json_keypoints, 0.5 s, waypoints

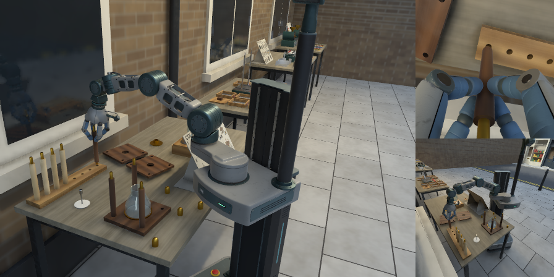R 285 -695 179, 8 -20 -98, 99 -11 10, 17, tips 0 -17 157, 18 0 157, 0 19 157, -18 0 157. Base. Camera 868 791 835, -61 -69 -39, -77 64 6
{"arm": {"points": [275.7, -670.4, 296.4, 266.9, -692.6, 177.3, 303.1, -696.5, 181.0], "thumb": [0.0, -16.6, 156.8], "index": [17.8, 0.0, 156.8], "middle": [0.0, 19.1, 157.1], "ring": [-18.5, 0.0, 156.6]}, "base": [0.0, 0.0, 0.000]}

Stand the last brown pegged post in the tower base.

{"arm": {"points": [255.4, -606.1, 391.2, 253.7, -629.1, 273.0, 275.3, -631.1, 275.0], "thumb": [0.0, -7.2, 152.0], "index": [3.8, 0.0, 149.7], "middle": [0.0, 4.0, 149.9], "ring": [-4.9, 0.0, 150.2]}, "base": [0.2, 0.0, 0.000]}
